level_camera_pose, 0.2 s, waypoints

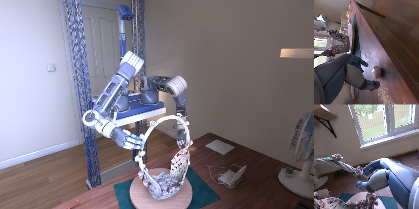R -67 350 622, 88 42 22, 24 0 -97, 28, tips 13 18 105, 20 59 105, 5 60 105, -9 34 56. L 182 643 1072, 38 90 -21, 50 -1 86, 34, tips 13 -8 105, 13 -70 105, 5 -37 62, -8 -34 56. Camera 678, 0 30 95, 100 0 0
R483587406588542522524500403028t500500500i500500500m500500500r500500500 L545661518538590479550499586034t500500500i500500500m500500500r500500500

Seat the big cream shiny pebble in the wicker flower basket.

R485588406588542522524500403025t500498500i500495500m500495500 L546664518538590479550499586030t500498500i500502500r500500499
